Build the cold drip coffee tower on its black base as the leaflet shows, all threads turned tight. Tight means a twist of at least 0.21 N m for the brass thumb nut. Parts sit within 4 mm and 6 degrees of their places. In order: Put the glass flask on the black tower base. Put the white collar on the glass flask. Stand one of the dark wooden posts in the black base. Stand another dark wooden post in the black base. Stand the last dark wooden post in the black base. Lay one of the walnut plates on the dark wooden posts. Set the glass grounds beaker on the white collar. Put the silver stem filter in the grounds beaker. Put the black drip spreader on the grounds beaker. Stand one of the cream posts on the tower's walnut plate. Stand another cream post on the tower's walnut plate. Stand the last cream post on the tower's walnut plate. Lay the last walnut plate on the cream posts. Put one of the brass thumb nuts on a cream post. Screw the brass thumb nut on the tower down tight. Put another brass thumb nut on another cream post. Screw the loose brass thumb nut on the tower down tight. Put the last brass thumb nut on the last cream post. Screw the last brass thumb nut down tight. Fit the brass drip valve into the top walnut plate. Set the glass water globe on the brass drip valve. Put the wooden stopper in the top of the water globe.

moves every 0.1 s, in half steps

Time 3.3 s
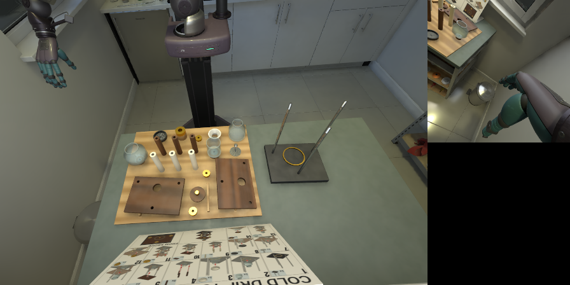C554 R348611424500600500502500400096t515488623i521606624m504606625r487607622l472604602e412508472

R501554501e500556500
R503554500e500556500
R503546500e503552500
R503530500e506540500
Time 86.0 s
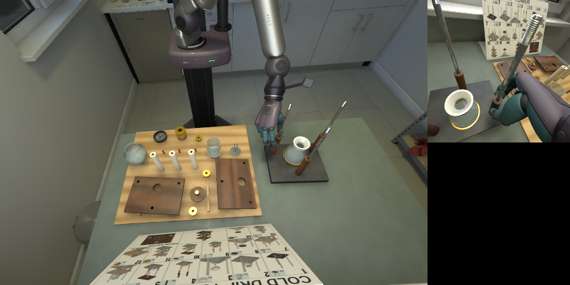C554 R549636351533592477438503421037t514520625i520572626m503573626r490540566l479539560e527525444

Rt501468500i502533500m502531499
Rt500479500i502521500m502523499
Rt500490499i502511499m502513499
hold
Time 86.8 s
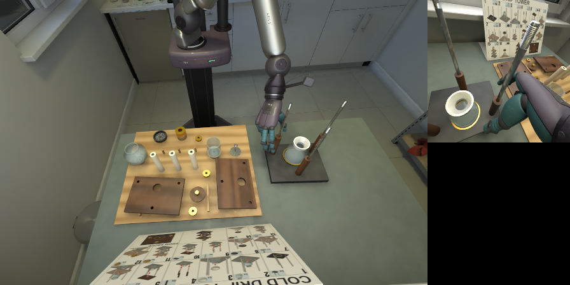C554 R550635351533592477438503421091t515494624i524600625m506600625r490540566l479539560e527525444

R497408503e438444508
R497380503e421434514
R497362503e412432519
R497352503e414438527
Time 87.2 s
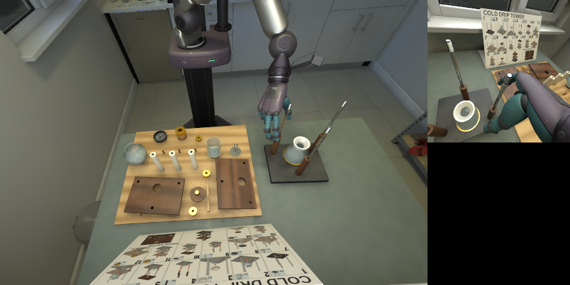C554 R550617351533591477438503422091t515494624i524600625m506600625r490540566l479539560e516515446

R497350503e419446529
R497352503e428454529
R497364503
R499378501
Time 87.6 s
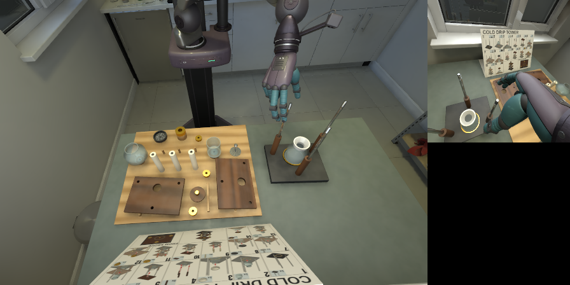C554 R550596351533591477438503421091t515494624i524600625m506600625r490540566l479539560e504507451

R497400500
R494420497501498501500
R483446483501494507500
R469470466504490513500
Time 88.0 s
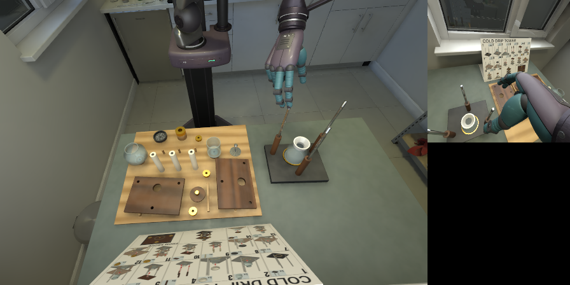C554 R548582350532592478439502421091t515494624i524600625m506600625r490540566l479539560e499505453

R451502442507484521500
R437528422510478530500
R425546408513474535500
R420556402513472538500
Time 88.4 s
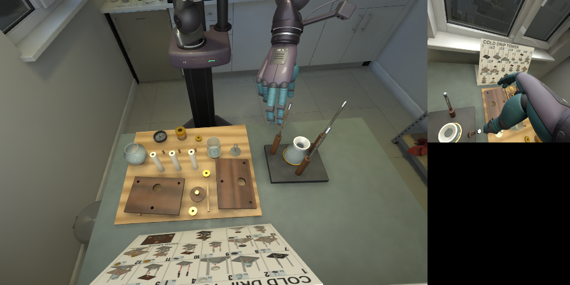C554 R539586338519597487449498414091t515494624i524600625m506600625r490540566l479539560e499508445

R418564401513470538500
R418570404511472537500
R424580409510472535500
R430592415510474533500
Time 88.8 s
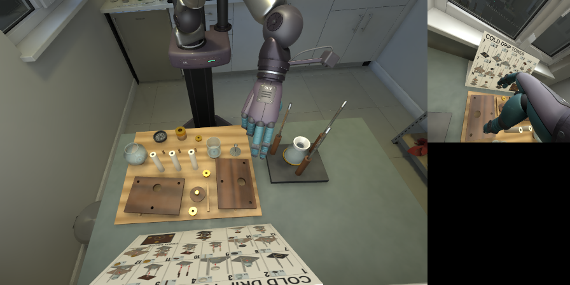C554 R526598322500600495464495407091t515494624i524600625m506600625r490540566l479539560e500515431

R437606425510476530500
R444616435508480525500
R454626447504484521500
R462632459503488517500
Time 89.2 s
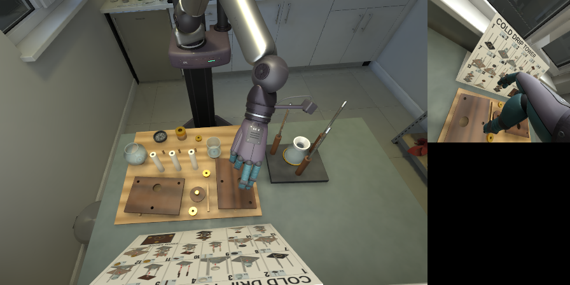C554 R517616312486599499475496403091t515494624i524600625m506600625r490540566l479539560e502527418

R475638472501492513500
R482640482501494507500
R489632491e521576456
R494618497
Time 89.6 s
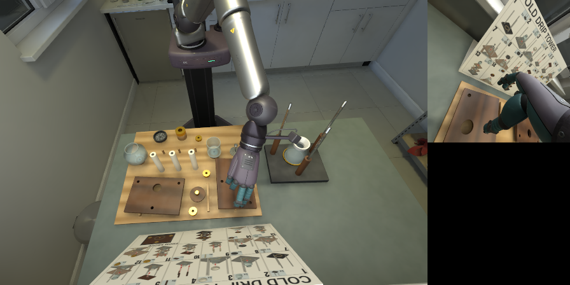C554 R514638309482598500478496402091t515494624i524600625m506600625r490540566l479539560e506539410

R496590501
R497562503
R499534501
hold
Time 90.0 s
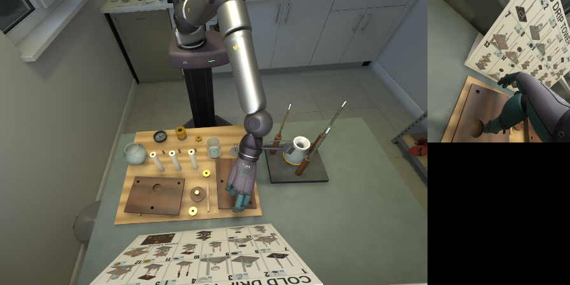C554 R514648308482598500478496402091t515494624i524600625m506600625r490540566l479539560e508546407

R499504501
hold
hold
R497518503
R497538503
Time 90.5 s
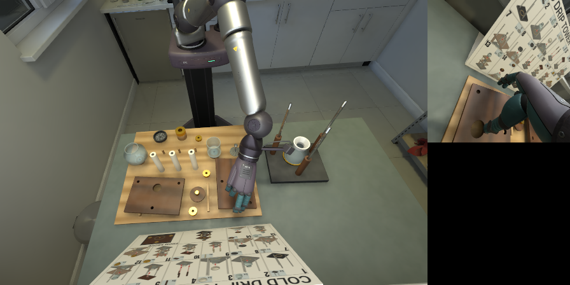C554 R514649308482598499478495402091t515494624i524600625m506600625r490540566l479539560e508547406

R497550503
R499544501
R499528501
hold
